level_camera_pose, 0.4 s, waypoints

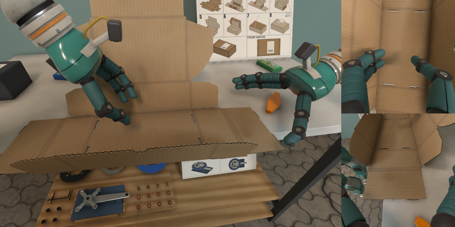R 180 218 287, -84 53 -10, -12 -1 99, 126, tips 0 -101 126, 12 101 130, -12 101 129. L -90 189 261, 44 89 12, 12 8 -99, 51, tips 0 34 146, 12 -33 147, -12 -34 147. Base. Head -8 39. Camera 1044, 0 63 78, 100 0 0
R545554322416553490488499599126t500500500i500500500m500500500 L478547315544589512512508401051t500500500i500500500m500500500 B500500500 E500500

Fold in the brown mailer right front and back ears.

R545555322416553491489499599126t500499499i500501499m500501499 L480562316544589512512508401050t500499500
